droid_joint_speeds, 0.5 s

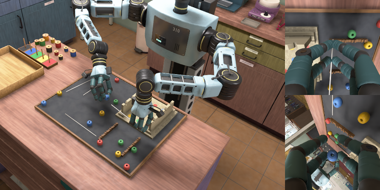R joints 91 55 -100 119 -123 30 67, 531 -47 121, 55 62 -56, -71 0 -70, 16, tips 18 -16 131, 19 16 131, -19 16 131, -19 -17 131. L joints 91 36 -86 87 -94 94 51, 535 167 97, 5 5 -100, 100 0 5, 0, tips 19 6 130, 19 -4 130, -19 -9 131, -19 6 131. Torso joints 685. Base. Camera 1174 576 949, -62 -41 -67, -61 79 8

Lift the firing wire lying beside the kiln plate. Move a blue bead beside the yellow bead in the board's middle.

[0.00, 0.00, 0.00, 0.00, 0.00, 0.00, 0.00, 0.85, 0.000, 0.000, 0.000, 0.000, 0.000, 0.000, 0.000, 0.000, 0.000, 0.000, 0.000, 0.000, 0.09, 0.03, 0.07, 0.04, 0.13, 0.17, 0.02, 1.00, 0.000, 0.000, 0.000, 0.000, 0.000, 0.000, 0.000, 0.000, 0.000, 0.000, 0.000, 0.000, 0.000, 0.000, 0.000, 0.000]
